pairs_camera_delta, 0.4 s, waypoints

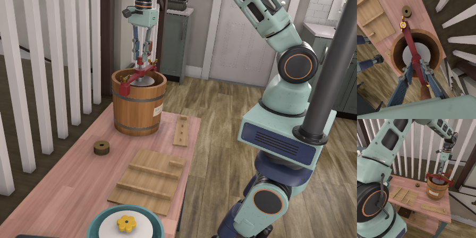R -151 -253 1204, -11 88 47, -90 -28 32, 25. Base. Camera 685, 11 -87 -47

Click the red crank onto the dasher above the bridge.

position x=-3 y=+23 z=+13 rotation rx=+0.5 ry=+0.2 rz=-0.2 grip=-11 | base forward=+0 left=+0 turn_left=+0.0
